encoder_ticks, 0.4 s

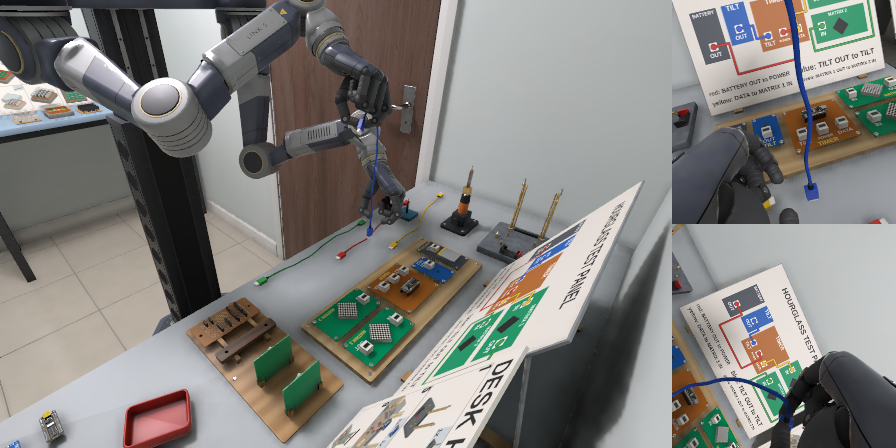R joints -20 76 -55 72 10 -105 36, 541 115 311, 26 -33 -91, 94 31 15, 0, tips 19 35 107, 19 54 108, 6 45 63, -10 43 56, -22 42 50. L joints -20 18 46 96 23 -80 -14, 517 210 69, 5 -44 -90, -100 -5 -3, 13, tips 17 -27 107, 17 -67 108, 6 -43 74, -10 -40 66, -21 -39 59. Torso joints 603. Base. Camera 913 -362 491, -57 63 -53, 74 68 1
1824,2918,1426,2867,2166,859,2459,0,19,35,107,19,54,108,6,45,63,-10,43,56,-22,42,50,1819,2249,2572,3144,2314,1135,1885,13,17,-27,107,17,-67,108,6,-43,74,-10,-40,66,-21,-39,59,603,0,0,2048

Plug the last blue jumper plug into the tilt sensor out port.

1824,2918,1426,2868,2166,858,2459,0,21,55,95,24,35,94,6,45,63,-10,43,56,-21,41,51,1816,2244,2568,3099,2379,1159,1827,13,18,-27,107,17,-67,108,6,-43,74,-10,-40,66,-21,-39,59,603,0,0,2048
